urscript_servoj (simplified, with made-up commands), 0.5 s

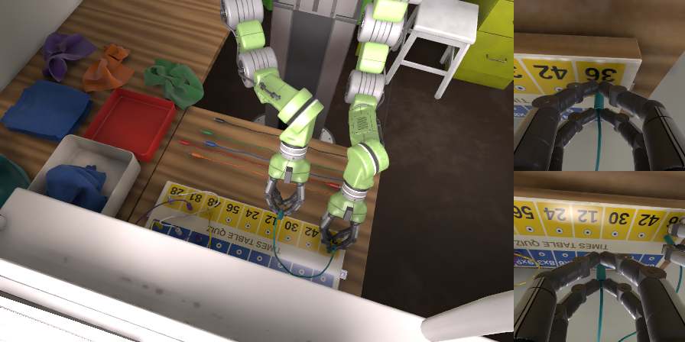R joints -35 8 45 71 125 122 73, 570 76 161, 46 5 -88, -10 100 0, 0, tips 18 -5 146, 18 7 146, -18 11 148, -18 -7 147. L joints 5 -13 43 83 154 98 56, 586 227 70, 53 -2 -85, 0 100 -3, 0, tips 18 5 146, 18 -8 146, -18 -10 147, -18 8 146. Torso joints 661. Base. Camera 911 99 942, -46 -13 -88, -30 95 2
right: servoj([-0.6122, 0.1320, 0.7862, 1.2339, 2.1791, 2.1220, 1.2696])
right: rq_move(255)
right: set_thumb([0.018, -0.005, 0.146])
right: set_index([0.018, 0.007, 0.146])
right: set_middle([-0.018, 0.011, 0.148])
right: set_ring([-0.018, -0.007, 0.147])
left: servoj([0.0908, -0.2238, 0.7533, 1.4523, 2.6847, 1.7169, 0.9728])
left: rq_move(255)
left: set_thumb([0.018, 0.005, 0.146])
left: set_index([0.018, -0.008, 0.146])
left: set_middle([-0.018, -0.010, 0.147])
left: set_ring([-0.018, 0.008, 0.146])
set_torso([0.661])
set_base([0.000, 0.000, 0.0000])

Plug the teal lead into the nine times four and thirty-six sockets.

right: servoj([-0.6131, 0.1362, 0.7836, 1.2307, 2.1800, 2.1196, 1.2719])
right: set_thumb([0.018, -0.002, 0.145])
right: set_index([0.018, 0.003, 0.144])
right: set_middle([-0.018, 0.004, 0.145])
right: set_ring([-0.018, 0.000, 0.144])
left: servoj([0.0920, -0.2239, 0.7559, 1.4532, 2.6835, 1.7200, 0.9702])
left: rq_move(251)
left: set_thumb([0.018, 0.011, 0.146])
left: set_index([0.018, -0.012, 0.145])
left: set_middle([-0.018, -0.011, 0.146])
left: set_ring([-0.018, 0.011, 0.145])
set_base([0.000, 0.000, -0.0002])
